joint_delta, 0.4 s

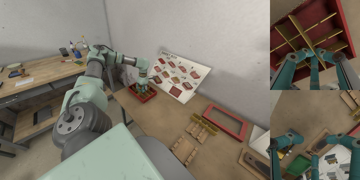R joints 92 43 -77 110 143 -129 105, 461 -202 1040, 0 0 -100, 98 17 0, 53, tips 0 -35 136, 30 18 136, -30 17 136. L joints 105 67 -124 93 120 -82 138, 460 457 888, 0 -3 -100, 3 -100 3, 3, tips 0 10 147, 7 -6 147, -8 -6 147. Torso joints 370. Base. Head 52 43. Camera 77 66 1410, 45 57 -69, 79 -62 0

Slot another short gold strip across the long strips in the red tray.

R500500500500500500500501i500500500m500500500 L500500500500500500500510t500505500i504498500m496498500 B500500500
